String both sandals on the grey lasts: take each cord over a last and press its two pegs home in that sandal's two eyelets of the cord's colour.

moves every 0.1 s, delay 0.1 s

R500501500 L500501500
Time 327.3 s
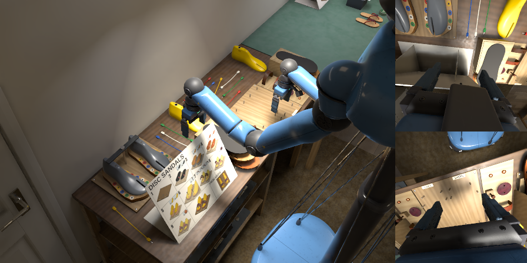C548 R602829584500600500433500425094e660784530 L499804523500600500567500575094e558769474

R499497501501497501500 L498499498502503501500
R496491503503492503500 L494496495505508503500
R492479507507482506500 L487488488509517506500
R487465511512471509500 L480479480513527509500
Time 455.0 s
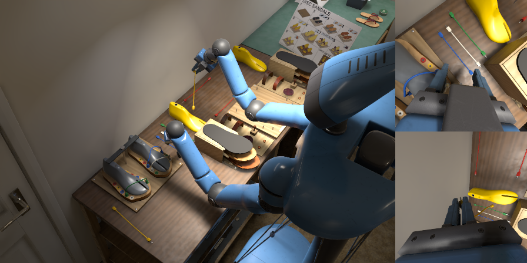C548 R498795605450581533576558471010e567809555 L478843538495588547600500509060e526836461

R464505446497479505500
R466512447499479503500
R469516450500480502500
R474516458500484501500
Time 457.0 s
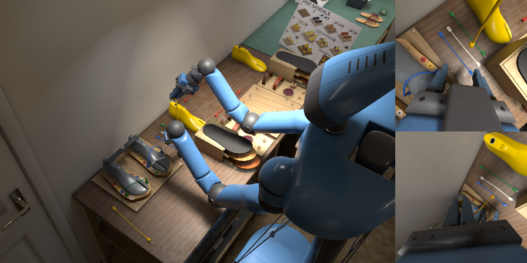C548 R475803569436577502577564507010e562814541 L478843538495588547599500510060e526836461

hold
hold
hold
hold
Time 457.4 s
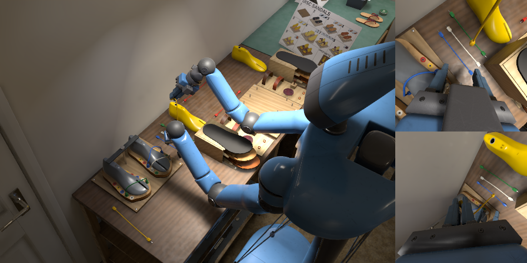C548 R475803569436577502577564507010e562814541 L478843538495588547599500510060e526836461

hold
hold
hold
hold
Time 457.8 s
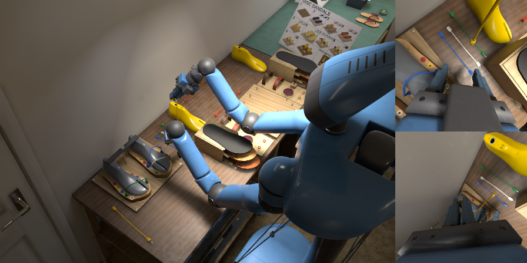C548 R475803569436577502577564507010e562814541 L478843538495588547599500510060e526836461

hold
hold
hold
hold
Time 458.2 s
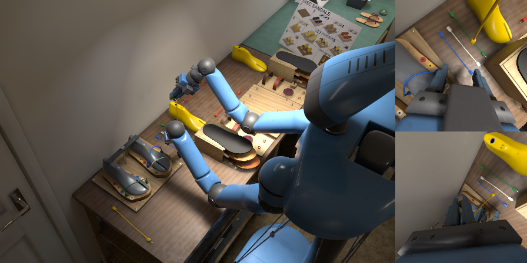C548 R475803569436577502577564507010e562814541 L478843538495588547599500510060e526836461

L504503506500497500490
L508504513499494500476
L509505523498493500500
L506504531499494500475
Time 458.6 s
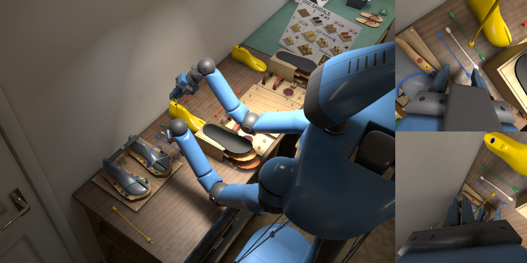C548 R474802569436577502577564507010e562814541 L480844542492588546599500516046e528836463

L503504532499495500500
L500503528499496501500
L499501518
L500500508
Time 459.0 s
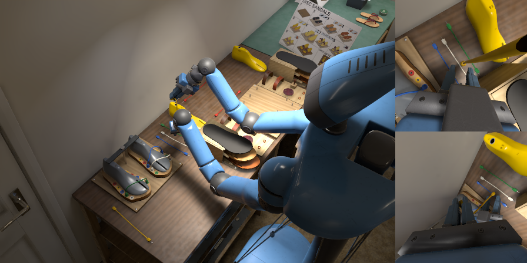C548 R475803569436577502577564507010e562814541 L481845555489589544597501523028e529830471

hold
L500501500
hold
hold
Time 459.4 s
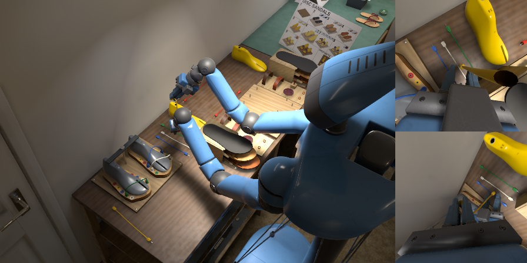C548 R475802569436577502577564507010e562814541 L481845556489589544597501523028e528829472

hold
L500501501
L500502503500500500472
hold
hold
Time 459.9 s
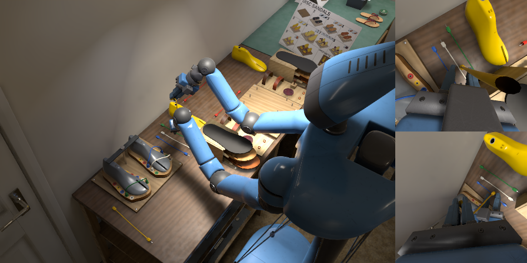C548 R475802569436577502577564507010e562814541 L481846557489589544597501523028e528829472

hold
hold
hold
hold
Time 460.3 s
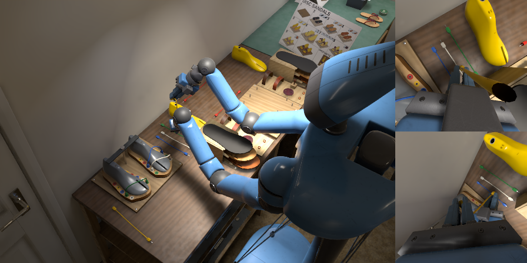C548 R475802569436577502577564507010e562814541 L481846557489589544597501523011e528829473

hold
R499504498498501499500 L495497495500502498500
R498508494494502498500 L489492488500506497500
R496514489488505496500 L479485478500511496500
R494519485483508494500 L470480469501516495500
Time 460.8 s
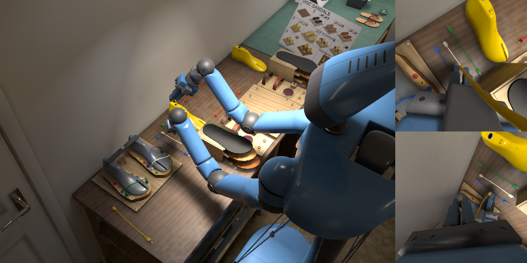C548 R474805567438578498578562501010e562814541 L477843554494589544599498516011e526828472

R492523482480509492500 L464476461503520494500
R491527479479510491500 L461475457506521495500
R491530478478512490500 L459478456509520497500
R491532477477513488500 L458484456510519499500
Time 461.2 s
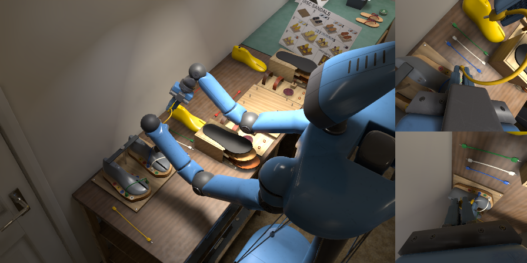C548 R470815559447583482583547471010e560813540 L461832536514586549599491487011e510821465

R489537475477514487500 L457496457507515502500
R486542472478515486500 L457511461504511504500
R482547471480514487500 L462529473500507506500
R480548472484511490500 L469542487497504506500
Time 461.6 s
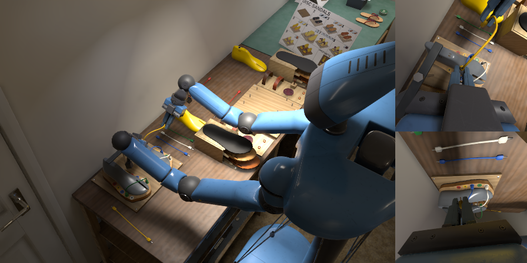C548 R465832547458583464580515442010e558811538 L442833518523582553594496465011e497813454

R483543477491507494500 L483543500497501505500
R487532485496504497500 L495534509498500504500
R492520491 L502523510
R496512494 L503512507
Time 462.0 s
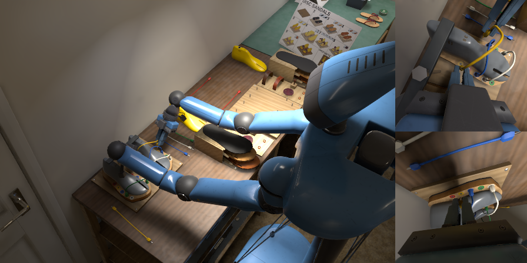C548 R458849538462582457575499434010e555808535 L436849519520585550593500463011e495811453

R498506497 L503506504
R499503499 L502503502
hold
L500501501
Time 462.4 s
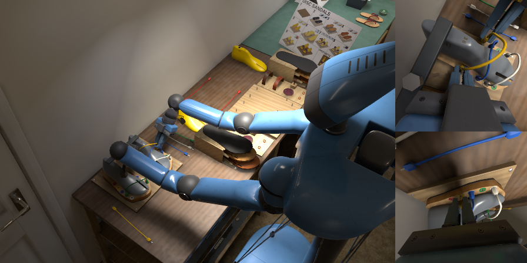C548 R457851537462582457575500434010e554807534 L437851520519585550593501463011e496812454

hold
hold
R500501500
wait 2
R499501499499500499500 L500502500501500499500
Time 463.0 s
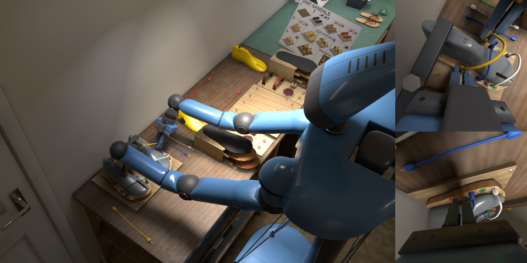C548 R457851537462582457575500434010e554807534 L437851521519585549593501463011e496811455

R498502498497500497500 L500503500503500499500
R499503498 L499504500
R500505499 L500505500
R501507500 L501506500
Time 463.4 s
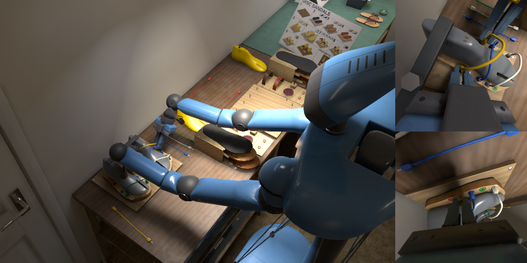C548 R456852537464582455575496434010e552802534 L437852521520583552593501463011e496812454

R501507500 L501506500
hold
R500504500
L500504500
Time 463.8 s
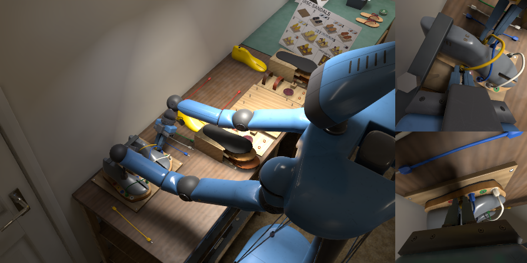C548 R456853537464581455575497434010e552803534 L437853521519583552593501463011e496812454

hold
hold
R500510499503500497500 L501510500495500501500
R500516498505500494500 L501516500492500502500
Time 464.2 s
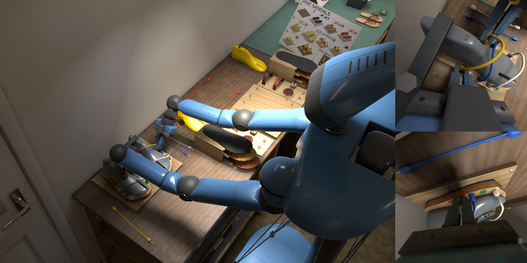C548 R456854537464582455575497434010e552803535 L437854521519583552593501463011e496812454

R502517498504500494500 L501518500493500501500
R504516498 L501519500
R504515498500499496500 L500518499497500499500
R504515498500499496500 L500517499
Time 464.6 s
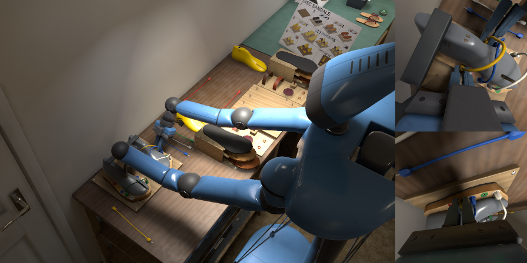C548 R456856536466585459574497433010e550799533 L437855521518587547593501463011e496810456

hold
R504513498 L500516499
R502508499500499498500 L500509499498499500500
R500502500499499499500 L500503499500499500500
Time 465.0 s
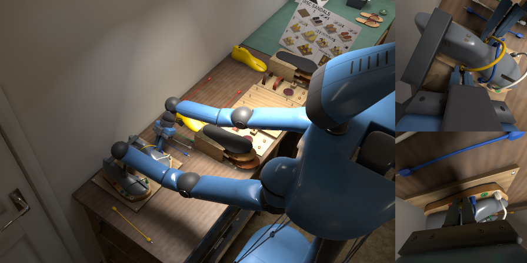C548 R456856536467585459574497433010e550798534 L437855521518587547593500463011e496809456

R500501500 L500502499
hold
hold
R500501500501500500510 L501502499500500500510
R500501500501500500505 L501502499500500500504
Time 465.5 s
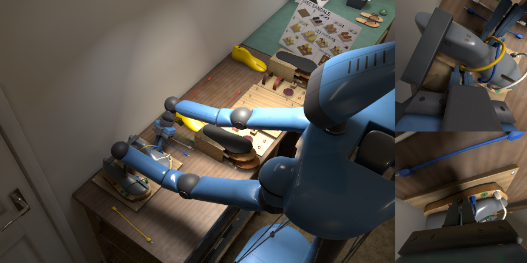C548 R456856536468585458575496434010e550799534 L437855521518587547593500463011e496811456

R500501500500500500500
hold
hold
hold
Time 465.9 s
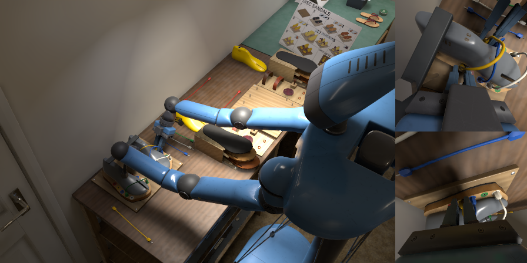C548 R456856536468585458575496434015e550798534 L437855521518587547593500463015e496811455

L500498501499500500500
L501491501497500501500
L501488501496500501493
hold
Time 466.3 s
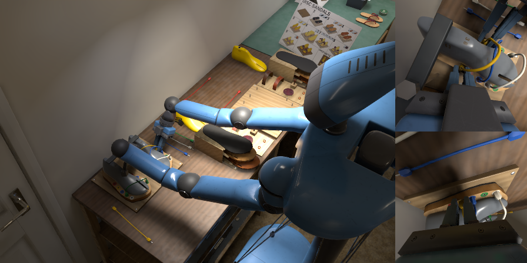C548 R456856536468585458575496434015e550799534 L437853521517588544593500463008e496810456

L500500500
hold
L500505500
L500511500499500500500
